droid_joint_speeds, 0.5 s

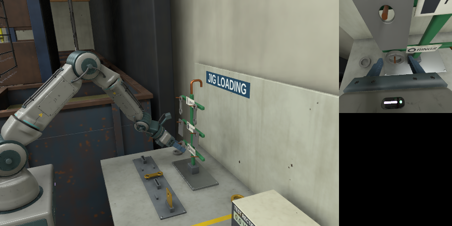R joints -17 44 1 102 51 -20 -37, 720 151 112, 74 -3 -67, -4 -100 1, 72. Torso joints 586. Base. Camera 274 -911 639, 34 89 -30, 93 -37 -5

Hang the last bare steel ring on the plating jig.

[-0.01, -0.25, 0.13, 0.37, 0.04, -0.14, 0.26, 0.29, 0.000, 0.000, 0.000, 0.000]
